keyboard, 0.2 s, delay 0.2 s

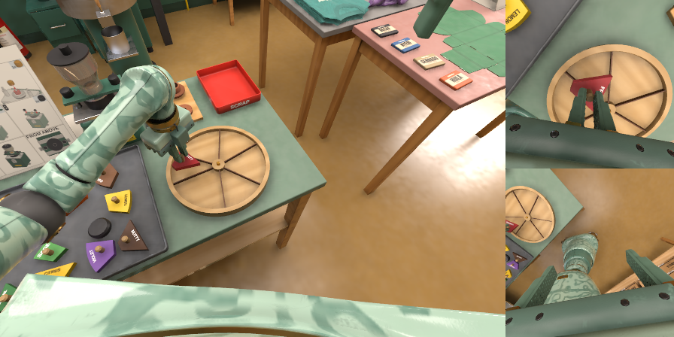R 220 111 223, 0 100 0, 100 0 -7, 110. L -186 496 350, 1 100 0, 54 0 84, 13. Base. Camera 1396, 0 85 53, 100 0 0

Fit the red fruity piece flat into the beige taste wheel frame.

L> d33 f3 w20 q4 x13
